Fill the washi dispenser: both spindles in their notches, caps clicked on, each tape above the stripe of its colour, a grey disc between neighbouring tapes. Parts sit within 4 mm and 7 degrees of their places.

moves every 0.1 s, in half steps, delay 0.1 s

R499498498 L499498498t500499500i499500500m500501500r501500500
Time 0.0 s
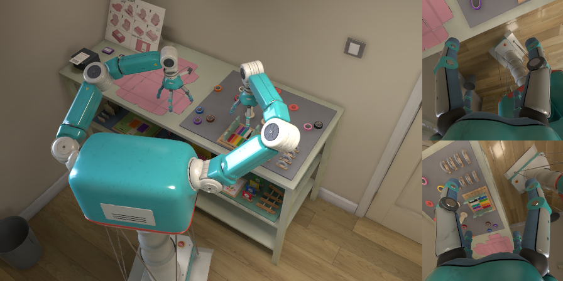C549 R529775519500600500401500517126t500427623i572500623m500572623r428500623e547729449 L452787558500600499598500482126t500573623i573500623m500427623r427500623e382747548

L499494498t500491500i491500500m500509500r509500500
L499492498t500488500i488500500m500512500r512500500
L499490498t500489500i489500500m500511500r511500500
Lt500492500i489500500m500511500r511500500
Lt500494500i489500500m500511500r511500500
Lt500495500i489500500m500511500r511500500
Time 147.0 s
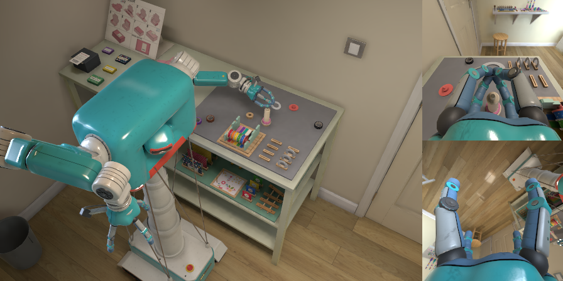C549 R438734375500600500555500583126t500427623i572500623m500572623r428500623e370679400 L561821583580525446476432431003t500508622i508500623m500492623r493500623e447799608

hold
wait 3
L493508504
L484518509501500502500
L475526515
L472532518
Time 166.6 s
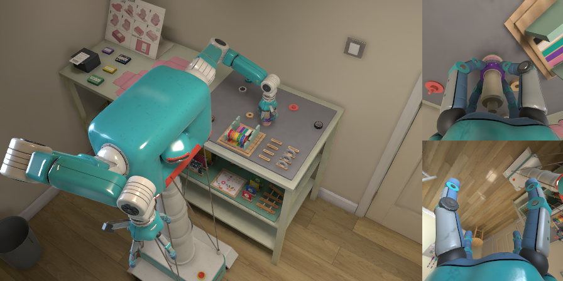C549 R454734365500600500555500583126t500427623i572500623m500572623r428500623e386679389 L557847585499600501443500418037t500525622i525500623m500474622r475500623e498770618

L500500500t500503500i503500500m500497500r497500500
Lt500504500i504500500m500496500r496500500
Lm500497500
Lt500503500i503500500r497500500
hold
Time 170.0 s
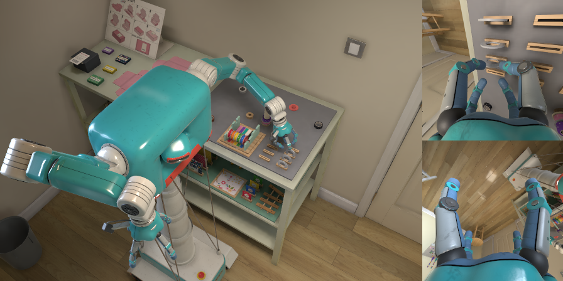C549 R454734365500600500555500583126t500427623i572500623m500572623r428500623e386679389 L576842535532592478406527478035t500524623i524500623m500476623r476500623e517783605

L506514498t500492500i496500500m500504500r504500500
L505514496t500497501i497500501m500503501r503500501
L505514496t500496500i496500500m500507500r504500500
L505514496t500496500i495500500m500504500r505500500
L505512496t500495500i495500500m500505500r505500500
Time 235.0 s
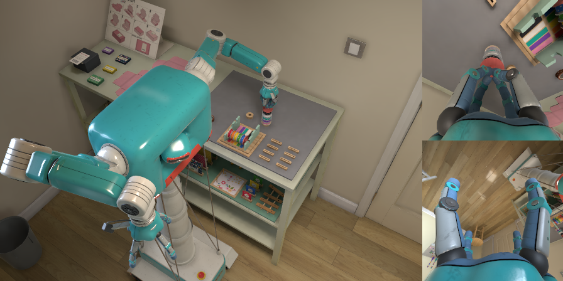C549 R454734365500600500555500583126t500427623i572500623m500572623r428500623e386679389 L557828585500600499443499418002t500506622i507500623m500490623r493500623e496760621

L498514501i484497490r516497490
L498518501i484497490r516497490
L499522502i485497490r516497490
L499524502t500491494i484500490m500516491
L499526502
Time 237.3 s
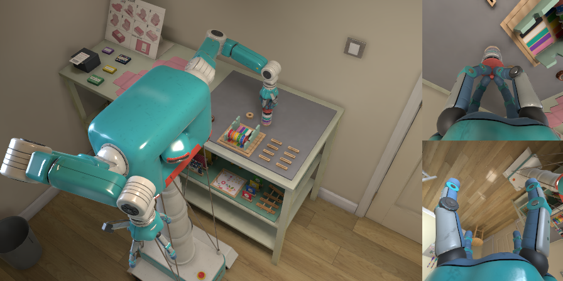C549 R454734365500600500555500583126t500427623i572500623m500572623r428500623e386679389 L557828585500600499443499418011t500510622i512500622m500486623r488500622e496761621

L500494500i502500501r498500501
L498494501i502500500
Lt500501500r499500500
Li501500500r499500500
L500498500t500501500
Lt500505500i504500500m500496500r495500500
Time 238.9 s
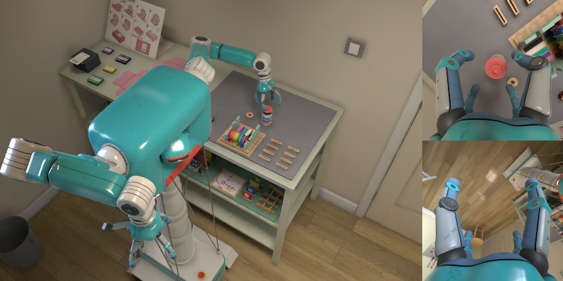C549 R454734365500600500555500583126t500427623i572500623m500572623r428500623e386679389 L558825586518595475454486412083t500549623i548500624m500452624r452500623e480768620

L494510508469482484500t500501500r498500500
L494512508470482483500
L492512508470482483500
L492512508470482483500
L491514507470482483500
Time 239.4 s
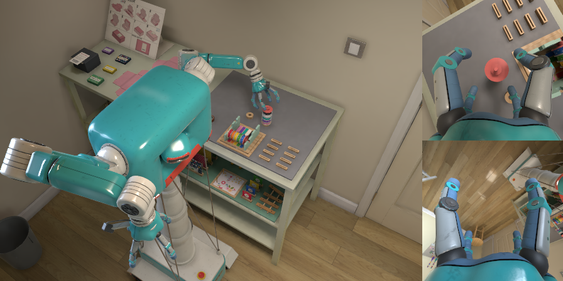C549 R454734365500600500555500583126t500427623i572500623m500572623r428500623e386679389 L557828589540579453466465413092t500553623i553500623m500447624r447500623e465779613

L489516505470482483500
L487518506472482483500
L487518506472482481500
L487518506472482481500
L487520506473484478500
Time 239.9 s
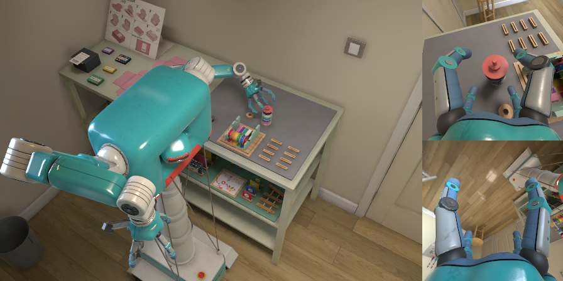C549 R454734365500600500555500583126t500427623i572500623m500572623r428500623e386679389 L554833590560556443473447419092t500553623i553500623m500447624r447500623e455791601

L485522504473484476500
L484522502473486476500
L485524504473488476500
L485526504475490476500
L486524502475490476500
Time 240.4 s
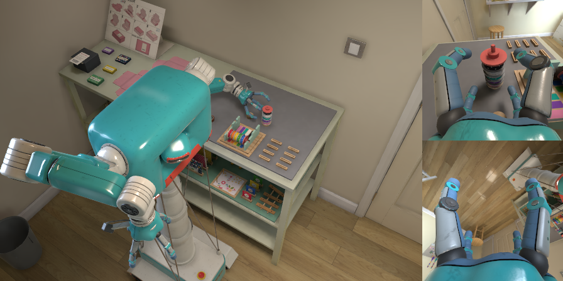C549 R454734365500600500555500583126t500427623i572500623m500572623r428500623e386679389 L551838591577526442470434431092t500553623i553500623m500447624r447500623e451803586

L486522502477492477500
L490518501483494482500
L494512502489496489500
L498506501494500493500
hold
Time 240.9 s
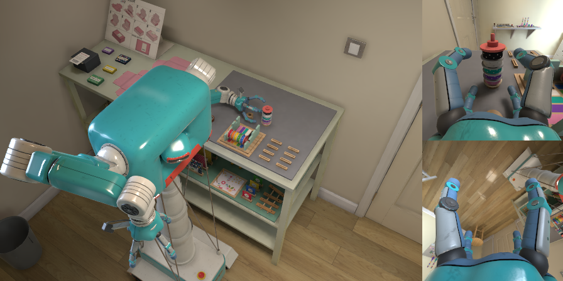C549 R454734365500600500555500583126t500427623i572500623m500572623r428500623e386679389 L548843591583503444463429440092t500553623i553500623m500447624r447500623e455810577

L500496500500500500500
L498496501
L498498501
hold
hold
L505498496
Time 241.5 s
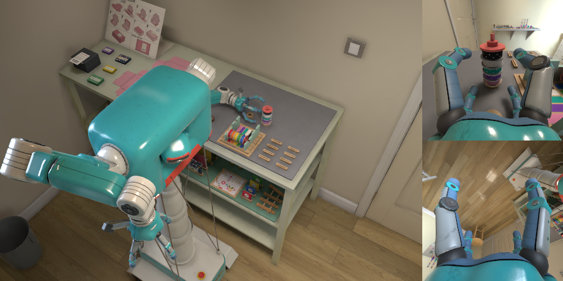C549 R454734365500600500555500583126t500427623i572500623m500572623r428500623e386679389 L548843591583503444462429440092t500553623i553500623m500447624r447500623e456810577

L512498492t500496500i496500500m500503500r504500500
L523498485501500502500t500494500i493500500m500506500r507500500
L528498482t500485499i479500498m500520498r521500498
L528498480t500497500i496500500m500504500r504500500
L524498483i498500500m500503500r502500500
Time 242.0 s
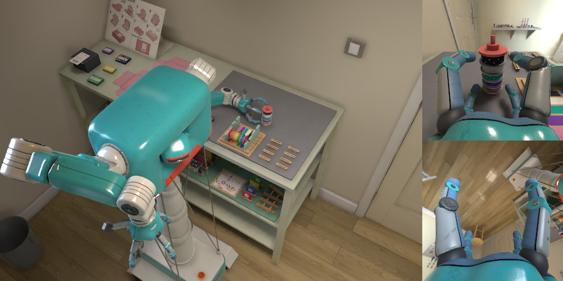C549 R454734365500600500555500583126t500427623i572500623m500572623r428500623e386679389 L553843588583504444463429440072t500543623i541500623m500458623r459500623e458811577

L518498489t500499500i499500500m500501500r501500500
L510498493t500498500i501500500m500500499r499500500
L505498496m500500499
Lm500499500
Lt500496500i496500500m500504500r504500500
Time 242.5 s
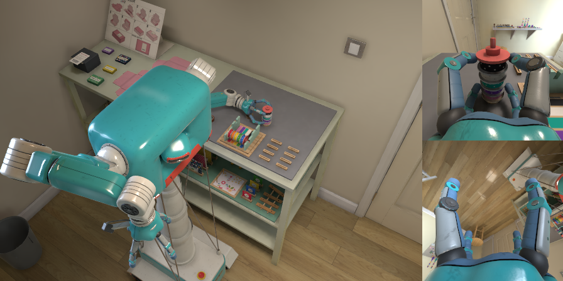C549 R454734365500600500555500583126t500427623i572500623m500572623r428500623e386679389 L556843586583504444463429440072t500543623i542500623m500458622r457500623e460812576

Lt500488500i488500500m500512501r512500500
Lt500488500
Lt500490500i489500500m500512500r512500500
Lt500488496i482500494m500515495r516500495
Lt500475488i464500482m500533484r534500484
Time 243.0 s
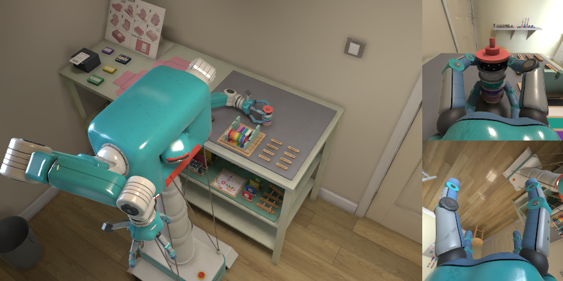C549 R454734365500600500555500583126t500427623i572500623m500572623r428500623e386679389 L556843586583504444463429440057t500535624i536500624m500465624r464500624e460812576

Lt500465480i453500469m500544471r545500471
Li455500471m500543473r543500473
Lt500467483
Lt500468483
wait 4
L500498500
L500494500
L500488500
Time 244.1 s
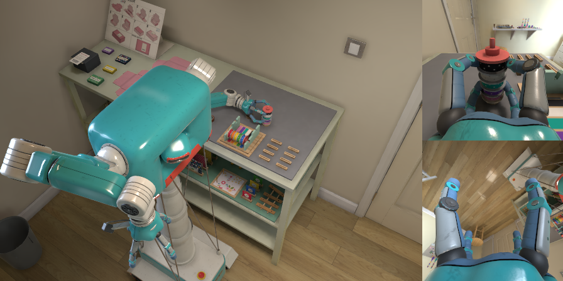C549 R454734365500600500555500583126t500427623i572500623m500572623r428500623e386679389 L556843586583503444462429440052t500533622i533500622m500467622r467500622e460812576

L500476500502500499500
L499468498502500501500i456501472m501542474r543501474
L500464494507502509500i456501472m501542474r543501474
L503468487513504515500i456501472m501542474r543501474
L503476482518504520500i456501472m501542474r543501474
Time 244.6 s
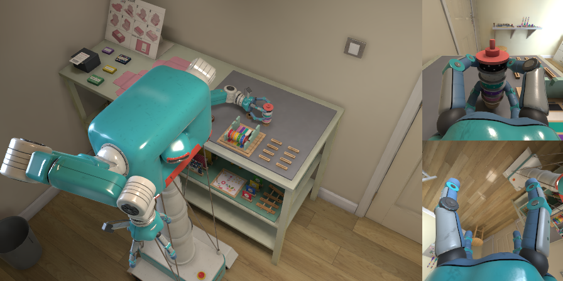C549 R454734365500600500555500583126t500427623i572500623m500572623r428500623e386679389 L557838585583506444464430439052t500533622i533500622m500467622r467500622e456810577

L500486479522504525500i456501472m501542474r543502474e477474529
L498488480523506529500i456502472m501542474r543502474
L497488480525506530500i456502472m502542474r543502474
L493488483525504528500i456502472m502542474r543502474
L489488484525502528500i456502472m502542474r543502474
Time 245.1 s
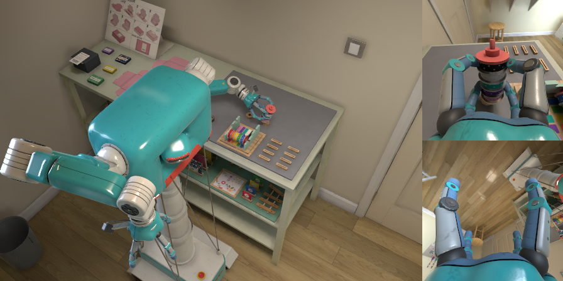C549 R454734365500600500555500583126t500427623i572500623m500572623r428500623e386679389 L557834580574538445477436426052t500533622i533500622m500467622r467500622e450801587

L487488485523502529500i456502472m502542474r543502474
L486488485523500531500i456502472m502542474r543502474e505456546
L482488486525500530500i456502472m502542474r543502474e511464539
L480488487525500530500i456502472m502542474r543502474
L478490488523498531500i456502472m502542474r543502474
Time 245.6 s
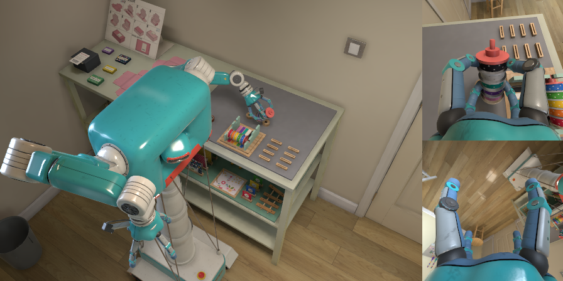C549 R454734365500600500555500583126t500427623i572500623m500572623r428500623e386678389 L553832576559568456492450413052t500533622i533500622m500467622r467500622e450789600

L476492488523496531500i456502472m502542474r543502474
L473492487523496531500i456502472m502542474r543502474
L473492487521496531500i456502472m502542474r543502474
L473496487521496531500i455502472m502542475r542502474
L471498485521496531500i455502471m502542474r542502474
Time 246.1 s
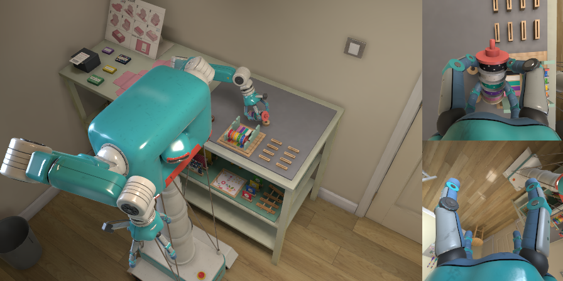C549 R454734365500600500555500583126t500427623i572500623m500572623r428500623e386679389 L546831573539588472505468405052t500533622i533500622m500467622r467500622e457783608

L469500484521494531500i455502471m502542474r542503474
L466502482522494533500i455502471m502541474r542503474
L466504482521494531500i455502471m502541474r542503474
L471506485518494528500i455503471m503541474r542503474
L476506488513496523500i455503471m503541474r542503474
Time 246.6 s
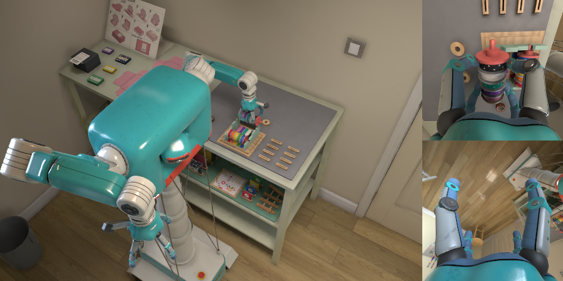C549 R454734365500600500555500583126t500427623i572500623m500572623r428500623e386679389 L536832569509599495517493402052t500533622i533500622m500468622r467500622e472782613

L483502492508498514500i455503471m503541474r542503474e528510494
L491500496504500507500i455503471m503541475r542503474
Li455503471m503541475r542503474
Li455503471m503541475r542503474
Li455503471m503541475r542503474
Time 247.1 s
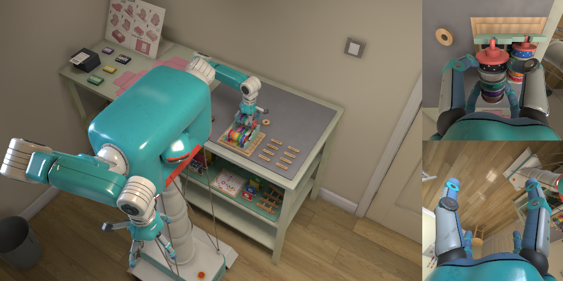C549 R454734365500600500555500583126t500427623i572500623m500572623r428500623e386679389 L532834567497600502518503402052t500533622i533500622m500468622r467500622e479784613

Li455503471m503541475r542503474
Li455503471m503541475r542503474
Li455503471m503541475r542503474
Li455503471m503541475r542503474
Li455503471m503541475r542503474
Li455503472m503541476r542503475
Li455503472m503541476r542503475
L499500498497498497500i455503472m503541476r542503475
L498504499495498491500i455503471m503541476r542503475
L496512501493500490500i455503471m503541476r542503475
L497516503492500488500i455503471m503541476r542503475
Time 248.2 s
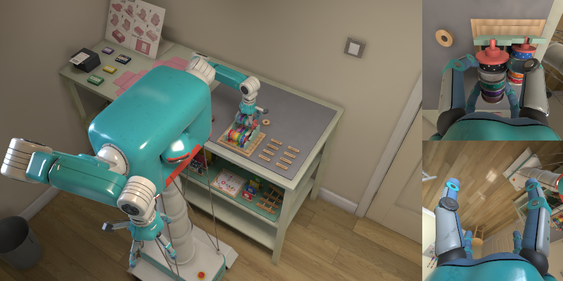C549 R454734365500600500555500583126t500427623i572500623m500572623r428500623e386679389 L532834567499600501519501402052t500532622i533500622m500468622r467500622e476784612

L497518503493500491500i455503471m503541476r542503475
L496516501496500495500i456503472m503540476r542503475
L496514501500500500500i456503471m503540476r542504475
L497512503i455503471m503540476r541504475
L499510502504500505500i455503471m503540476r541504475
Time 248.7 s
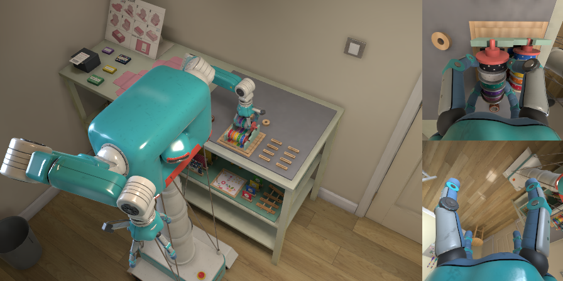C549 R454734365500600500555500583126t500427623i572500623m500572623r428500623e386679389 L531839567506600496519495402052t500532622i533500622m500468622r467500622e469784611

L500510500507500509500i456503472m503540476r541504475
L502512499507500509500i456503471m503540476r541504475
L502512499504500507500i455503471m504540476r541504475
L501508498i455503471m504540476r541504475
L500504500i456504471m504540476r541504475
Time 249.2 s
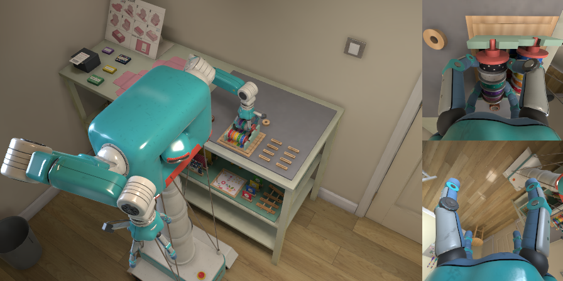C549 R454734365500600500555500583126t500427623i572500623m500572623r428500623e386679389 L531843568500600500519500402052t500532622i533500622m500468622r467500622e474786611

Lt500469484i456504472m504540477r541504476
Li456504472m504540477r541504476
L500498500i456504472m504540477r541504476
Li456504472m504540477r541504476
Li456504472m504540477r541504476
Lt500470485i457502473m502539478r540503477
Lt500484495i476502492m502521493r521502493
Lt500501500i500500501m500500501r500500501
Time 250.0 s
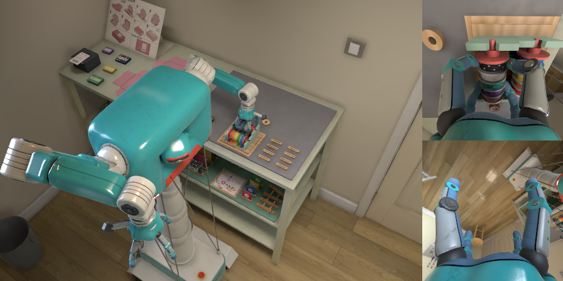C549 R454734365500600500555500583126t500427623i572500623m500572623r428500623e386679389 L531844568499600500519500402052t500533622i534500622m500467622r467500622e474786610

Lt500501500i501500500m500499500r499500500
Lt500502500i502500500m500498500r498500500
Lt500502499i502500499m500497499r498500499
Lt500508500i507500500m500491500r492500500
Lt500510500i509500500m500490500r491500500
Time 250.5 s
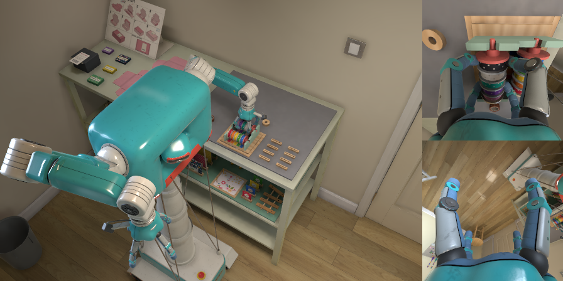C549 R454734365500600500555500583126t500427623i572500623m500572623r428500623e386679389 L531844568499600500519500402059t500536622i537500623m500464623r463500623e474786611

Lt500508501
L499494498t500503501i503500500m500497500r497500500
L499488498
L500476500t500499500
L499458502e504492505
